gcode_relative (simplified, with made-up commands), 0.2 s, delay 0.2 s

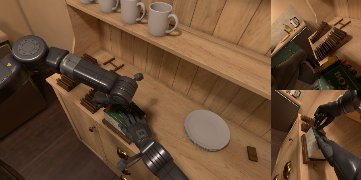R 393 -148 65, 18 21 -96, 59 76 27, 30, tips 56 104 74, 27 144 97, 4 154 102, -17 145 97, -40 123 85. L 435 1 127, 0 0 -100, -15 -99 0, 15, tips 16 -31 124, 24 -61 125, 6 -62 125, -10 -40 63, -21 -39 57. Base. Camera 120 -296 726, 57 31 -76, 51 -86 3

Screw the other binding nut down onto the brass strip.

T1 G91 G1 X0.0 Y0.0 Z0.0 A0.0 B0.0 C0.0 S14.9
T2 G91 G1 X0.0 Y-0.4 Z-0.7 A0.1 B-0.1 C-4.4 S0.4
T2 M100 (thumb) -1.8 4.9 3.0
T2 M100 (index) 0.9 -3.8 1.0
T2 M100 (middle) 0.1 -2.9 1.9
T2 M100 (ring) 0.1 0.0 -2.5
T2 M100 (little) -0.5 0.2 -1.5
